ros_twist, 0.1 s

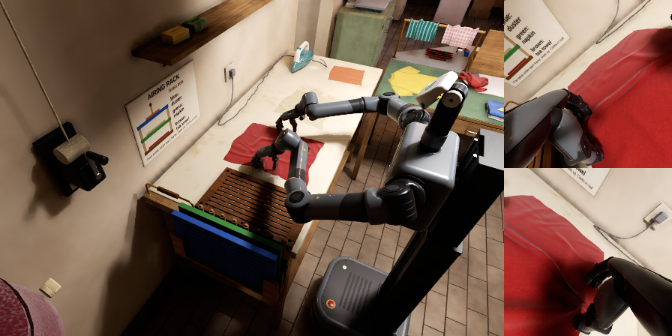R 652 -335 874, -4 0 -100, 100 4 -4, 59, tips 17 9 123, 27 85 125, 6 85 125, -16 85 121. L 627 -53 873, -4 0 -100, -100 -5 4, 60, tips 17 -8 124, 27 -85 125, 6 -85 124, -16 -85 121. Base. Camera 169 935 1885, 35 -64 -69, -88 -48 0

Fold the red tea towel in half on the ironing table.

right_twist: {linear: {x: -0.001, y: -0.001, z: -0.012}, angular: {x: 0.00, y: 0.00, z: 0.00}}
right_gripper: {position: 0.060}
right_thumb: {thumb_x: 0.000, thumb_y: 0.000, thumb_z: 0.000}
right_index: {index_x: 0.000, index_y: 0.000, index_z: 0.000}
right_middle: {middle_x: 0.000, middle_y: 0.000, middle_z: 0.000}
right_ring: {ring_x: 0.000, ring_y: 0.000, ring_z: 0.000}
left_twist: {linear: {x: 0.003, y: 0.002, z: -0.017}, angular: {x: 0.00, y: 0.00, z: 0.00}}
left_gripper: {position: 0.060}
left_thumb: {thumb_x: 0.000, thumb_y: 0.000, thumb_z: 0.000}
left_index: {index_x: 0.000, index_y: 0.000, index_z: 0.000}
left_middle: {middle_x: 0.000, middle_y: 0.000, middle_z: 0.000}
left_ring: {ring_x: 0.000, ring_y: 0.000, ring_z: 0.000}
cmd_vel: {linear: {x: 0.000, y: 0.000}, angular: {z: 0.00}}
